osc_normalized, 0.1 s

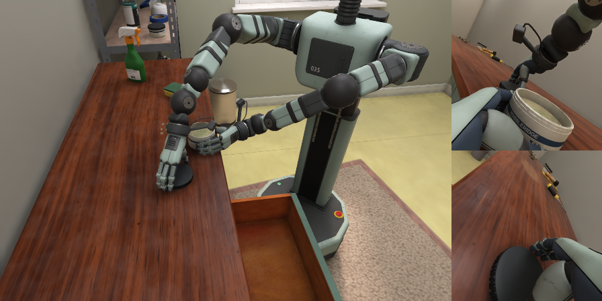R 714 -150 974, 3 1 -100, 94 35 3, 81, tips 12 -18 99, 17 97 99, 3 99 99, -10 100 97. L 554 -202 985, 52 -84 -13, -85 -51 -11, 77, tips 13 3 105, 18 -89 104, 4 -85 105, -9 -92 100. Camera 1081 308 1550, -60 -47 -65, -62 79 0

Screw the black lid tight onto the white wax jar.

[0.002, 0.001, -0.017, 0.000, 0.000, 0.000, -1.00, 0.000, 0.000, 0.000, 0.000, 0.000, 0.000, 0.000, 0.000, 0.000, 0.000, 0.000, 0.000, 0.000, 0.000, 0.000, 0.000, 0.000, 0.000, -0.54, 0.000, 0.000, 0.000, 0.000, 0.000, 0.000, 0.000, 0.000, 0.000, 0.000, 0.000, 0.000]
